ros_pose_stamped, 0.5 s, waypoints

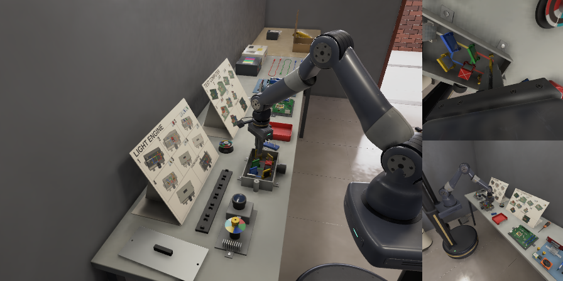R 443 -346 62, 0 0 -100, 56 -83 0, 4. Base. Camera 508 721 771, 11 -84 -53, -99 -11 -2
pose: {position: {x: 0.4428, y: -0.3459, z: 0.0618}, orientation: {x: 0.956, y: 0.293, z: -0.002, w: 0.002}}
gripper: {position: 0.0040}
base: {forward: 0.0000, left: 0.0000, turn_left: 0.000}

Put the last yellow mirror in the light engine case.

pose: {position: {x: 0.4455, y: -0.3459, z: 0.0499}, orientation: {x: 0.956, y: 0.293, z: -0.007, w: 0.002}}
gripper: {position: 0.0000}
base: {forward: 0.0000, left: -0.0002, turn_left: 0.000}
